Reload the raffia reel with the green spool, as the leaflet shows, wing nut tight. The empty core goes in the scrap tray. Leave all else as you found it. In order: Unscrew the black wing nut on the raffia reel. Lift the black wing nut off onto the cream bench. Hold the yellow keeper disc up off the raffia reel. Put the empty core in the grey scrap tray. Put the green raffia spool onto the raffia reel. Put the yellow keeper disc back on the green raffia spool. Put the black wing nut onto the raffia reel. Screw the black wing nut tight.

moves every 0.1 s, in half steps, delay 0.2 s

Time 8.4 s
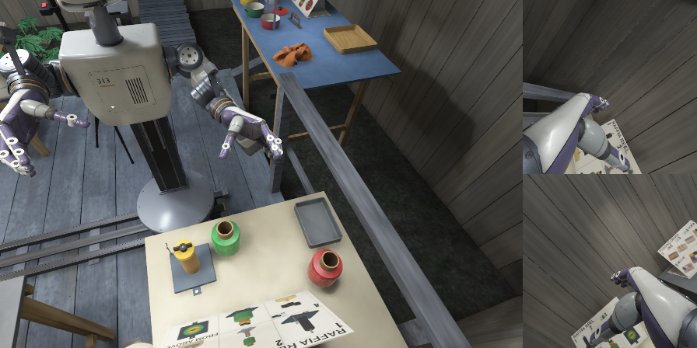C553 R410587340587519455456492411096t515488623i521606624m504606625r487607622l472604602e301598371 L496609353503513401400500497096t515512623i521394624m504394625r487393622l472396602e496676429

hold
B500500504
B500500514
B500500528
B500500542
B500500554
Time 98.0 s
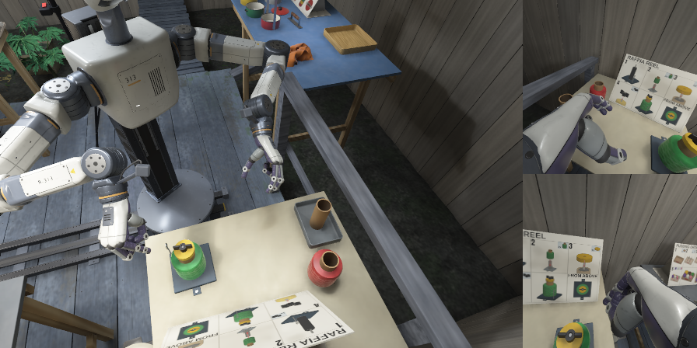C553 R433654316543589485478494403000t521544580i517547624m506544575r490540566l478539560e337635340 L501663373459569441417500556076t515499624i523408625m506408625r490460566l478461559e518636498

hold
R497498497
hold
hold
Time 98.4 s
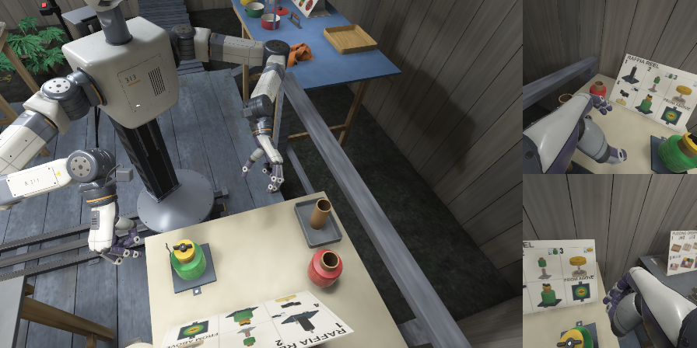C553 R431652314548586486473499404000t521544580i518548625m506544575r490540566l478539560e335635341 L501663374459569440417500556076t515499624i523408625m506408625r490460566l478461559e518636498

hold
Rt500500501i499501500
Rt500499513i498513503m500500507r500499502
Rt497485535i499532504m499509529r500497518l501497510
Rt495458542i501544502m498536546r498519546l499505534
Rt495447530i504543497m498560541r498552553l495535548
Rt497459511i504529495m499554522r498567535l492563533
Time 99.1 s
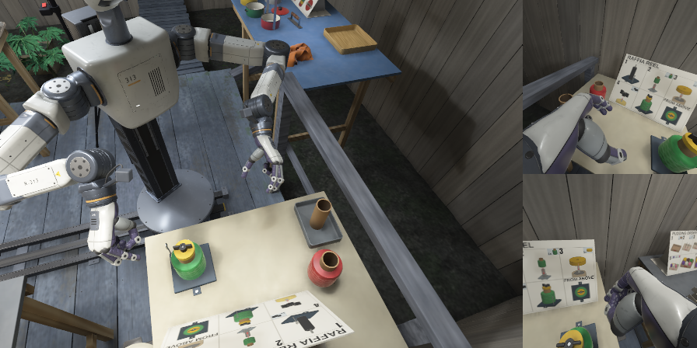C553 R431652314548586486473499404000t520543594i516561628m506544584r490538571l478538562e335635341 L501663374459569441417500556076t515499624i523408625m506408625r490460566l478461559e518636498

Rt499479499m500527504l495558510
Rt500492498i502506499m500511500l499532495
Rm500504500r500508498l501510495
Rl500505497
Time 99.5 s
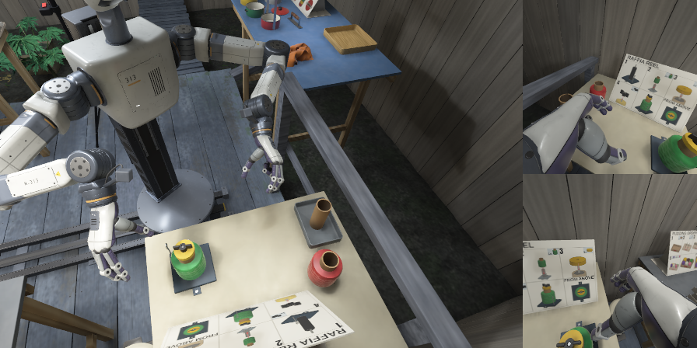C553 R431652314548586486473499404096t515492624i520604624m504603626r488599623l471592608e335635341 L501663374459569441417500556076t515499624i523408625m506408625r490460566l478461559e518636498

Rr500502500
Rl500501500
Rl501500500
Rl500501500
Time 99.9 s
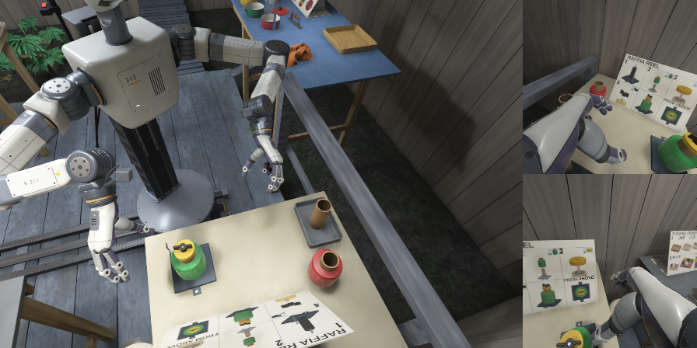C553 R431652314548586486473499404096t515488623i521605625m504606626r488607621l472603602e335635341 L501663374459569441417500556076t515499624i523408625m506408625r490460566l478461559e518636498

hold
hold
hold
hold
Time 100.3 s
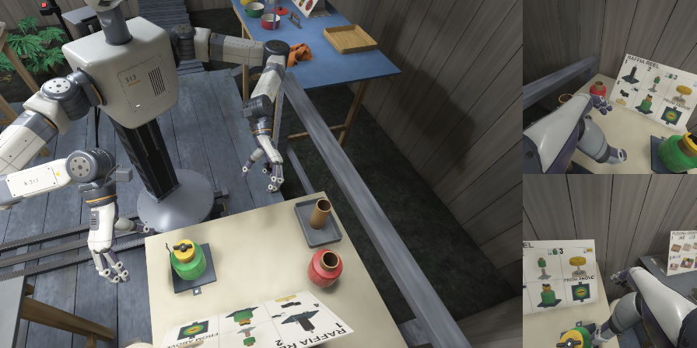C553 R431652314548586486473499404096t515488623i521604625m504606626r488607622l472604603e335635341 L501663374459569441417500556076t515499624i523408625m506408625r490460566l478461559e518636498

hold
hold
hold
hold
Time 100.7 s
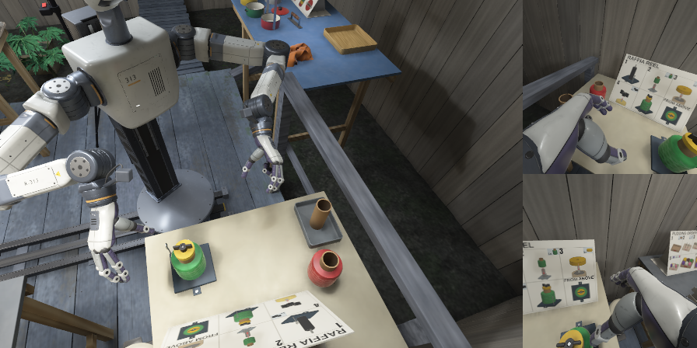C553 R431652314548586486473499404096t515488623i521604625m504606626r488607622l472605602e335635341 L501663374459569441417500556076t515499624i523408625m506408625r490460566l478461559e518636498

hold
hold
hold
hold
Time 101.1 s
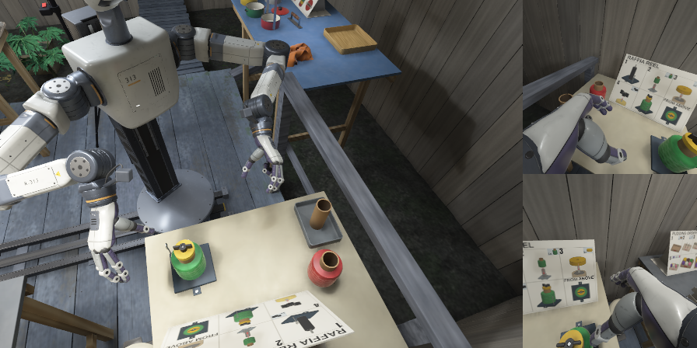C553 R431652314548586486473499404096t515488623i521604625m504606626r488607622l472605602e335635341 L501663374459569441417500556076t515499624i523408625m506408625r490460566l478461559e518636498

done
